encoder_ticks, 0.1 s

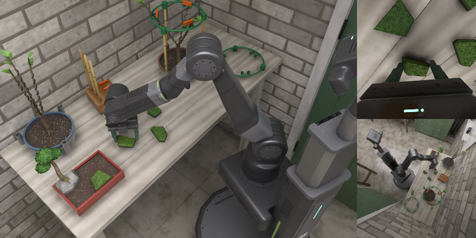R joints -60 40 80 0 60 -98, 380 423 29, 0 0 -100, -37 -93 0, 71. Torso joints 335. Base. Camera -442 607 1062, 59 -30 -75, -47 -88 -2
1366,2502,2960,2047,2729,931,71,335,0,0,2048

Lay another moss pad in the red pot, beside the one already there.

1338,2481,2937,2047,2773,1010,69,335,0,0,2048
